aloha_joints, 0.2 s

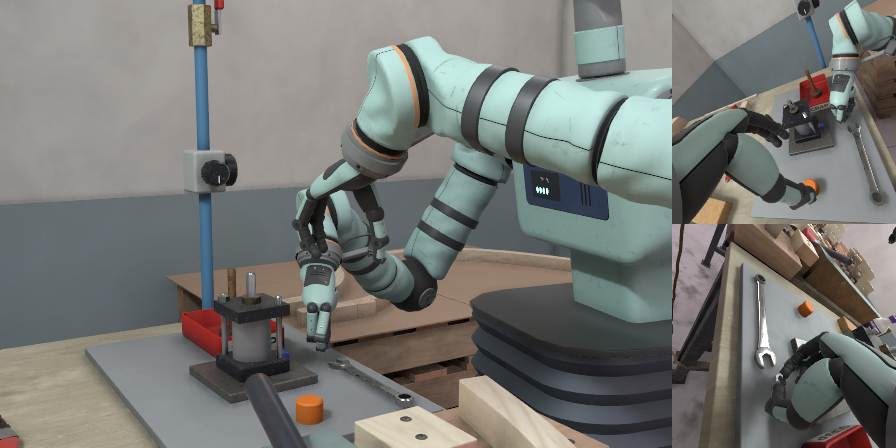R joints 29 15 -18 117 79 -115 18, 426 -64 26, 0 0 -100, 44 90 0, 3, tips 14 27 90, 16 48 92, 5 37 55. L joints 67 69 -42 116 117 -76 37, 456 131 200, -19 -17 -97, -66 75 0, 60, tips 12 -3 104, 20 -76 105, 5 -75 105. Torso joints 221. Base. Camera 705 865 346, -30 -94 -15, -95 31 0
[1.165, 1.197, -0.729, 2.024, 2.044, -1.320, 0.646, 0.74, 0.012, -0.003, 0.104, 0.020, -0.076, 0.105, 0.005, -0.075, 0.105, 0.499, 0.265, -0.308, 2.045, 1.385, -2.001, 0.306, 0.03, 0.014, 0.027, 0.090, 0.016, 0.048, 0.092, 0.005, 0.037, 0.055, 0.221, 0.000, 0.000, 0.000]

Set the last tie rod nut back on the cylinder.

[1.167, 1.198, -0.729, 2.024, 2.045, -1.321, 0.647, 0.74, 0.012, -0.003, 0.104, 0.020, -0.076, 0.105, 0.005, -0.076, 0.105, 0.619, 0.326, -0.304, 2.102, 1.549, -2.120, 0.509, 0.01, 0.015, 0.032, 0.088, 0.017, 0.043, 0.089, 0.005, 0.037, 0.053, 0.221, 0.000, 0.000, 0.000]
